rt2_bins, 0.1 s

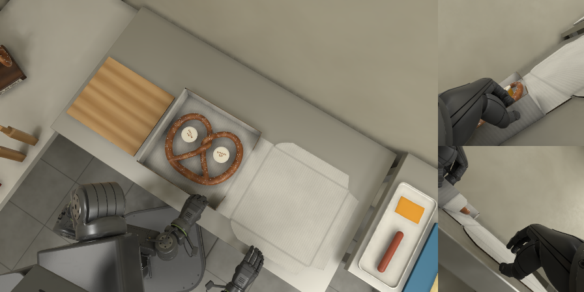R 421 -2 28, 49 56 -67, 44 50 74, 28, tips 13 19 104, 18 59 105, 3 59 105, -10 60 102, -23 62 92. L 298 182 46, 40 29 -87, -54 -70 -47, 0, tips 13 -29 104, 17 -41 104, 4 -40 105, -11 -41 103, -23 -47 92. Base. Camera 335 149 1153, 4 20 -98, 99 -17 0

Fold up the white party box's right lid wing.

0 128 128 128 128 128 128 166 128 128 128 128 128 128 128 128 128 128 128 128 128 128 128 128 128 132 128 128 128 255 128 128 128 128 128 128 128 128 128 128 128 128 129 129 128 128 128 128
